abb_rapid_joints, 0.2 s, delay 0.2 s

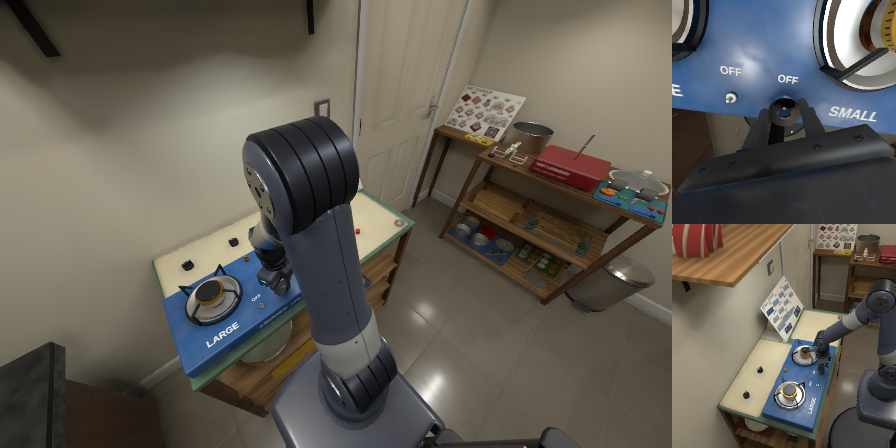R joints 1 24 115 0 42 -26, 381 -3 107, 0 0 -100, 43 -90 0, 42. Torso joints 521. Base. Camera 3 101 729, 54 -46 -71, -64 -76 0
MoveAbsJ [0.7,23.6,114.6,0.2,41.5,-26.3], vmax, fine, tool0;
g_MoveTo 41.7;
Set_torso [520.6];
Set_base [0.0,0.0,0.0];

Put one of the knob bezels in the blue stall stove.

MoveAbsJ [0.7,25.0,115.0,0.2,39.7,-26.2], vmax, fine, tool0;
g_MoveTo 30.7;
Set_base [0.0,-0.2,0.0];
